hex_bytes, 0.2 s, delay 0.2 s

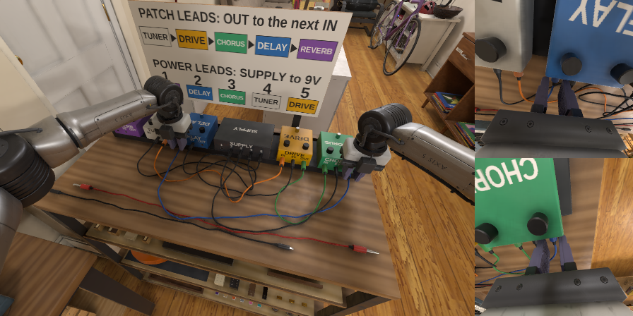R 315 449 363, 1 100 2, 97 0 -24, 19. L -185 448 482, 0 100 2, 97 0 -23, 19. Base. Camera 518, 0 73 68, 100 0 0

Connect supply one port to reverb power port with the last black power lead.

67D71D7D381080CAA4D356E05EA7D980D7FB556D35800800800
